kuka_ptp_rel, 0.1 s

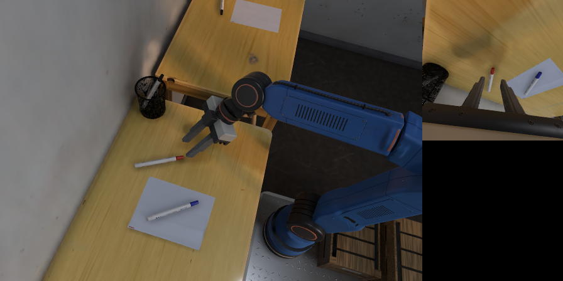R joints 12 -18 119 28 56 -54, 751 -65 77, 48 29 -83, -51 86 1, 42. Camera 648 364 891, 5 -50 -86, -96 -27 10

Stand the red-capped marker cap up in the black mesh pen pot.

PTP_REL {A1 -0.17, A2 0.16, A3 0.03, A4 -0.43, A5 -0.23, A6 0.46}
